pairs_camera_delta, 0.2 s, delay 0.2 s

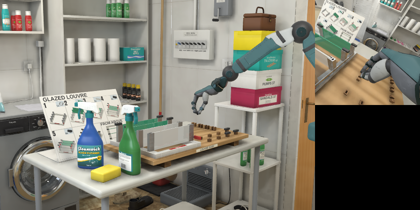R 194 29 1894, -27 96 -7, -74 -16 65, 9, tips 16 35 124, 21 60 125, 4 59 125. Base. Camera 520, 1 -99 -17

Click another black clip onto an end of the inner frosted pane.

position x=+0 y=+0 z=+0 rotation rx=+0.1 ry=+0.1 rz=-0.1 grip=-9 thumb thumb_x=+2 thumb_y=+17 thumb_z=-6 index index_x=+0 index_y=-11 index_z=-4 middle middle_x=+0 middle_y=-7 middle_z=-3 | base forward=+112 left=+0 turn_left=-0.2
